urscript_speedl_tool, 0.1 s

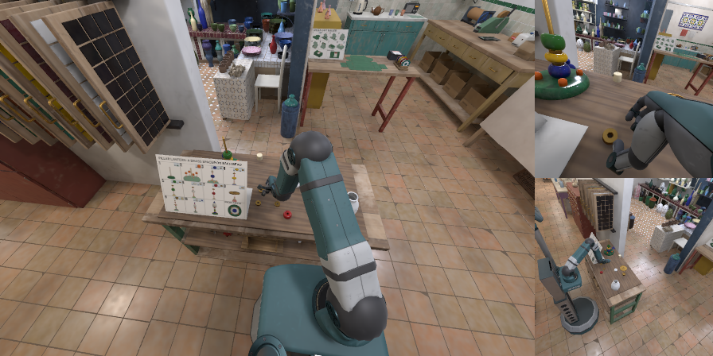R -16 797 558, -48 87 14, 28 0 96, 26, tips 16 19 106, 16 75 108, 6 44 74. Base. Head 7 52. Camera 847, 0 79 62, 100 0 0

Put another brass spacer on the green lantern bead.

speedl(in_tool([-0.002, -0.005, 0.005, 0.00, 0.00, 0.00]), a=5)
rq_move(187)
set_thumb([0.000, 0.000, 0.000])
set_index([0.000, 0.000, 0.000])
set_middle([0.000, 0.000, 0.000])
set_base([0.000, 0.000, 0.00])
set_head([0.00, 0.00])
